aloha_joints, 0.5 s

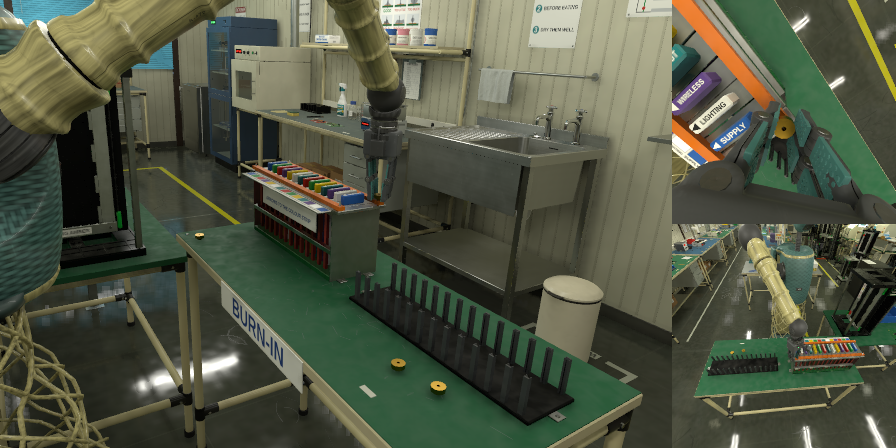R joints 132 22 20 89 -38 -52 -2, 834 -263 217, 1 0 -100, 43 -90 0, 21. Torso joints 671. Base. Camera -84 -1080 538, 65 69 -32, 73 -68 4
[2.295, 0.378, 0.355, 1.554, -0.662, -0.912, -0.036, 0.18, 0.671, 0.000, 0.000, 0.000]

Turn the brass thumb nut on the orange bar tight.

[2.347, 0.190, 0.129, 1.560, -0.312, -0.812, 0.881, 0.00, 0.670, 0.000, 0.000, 0.000]
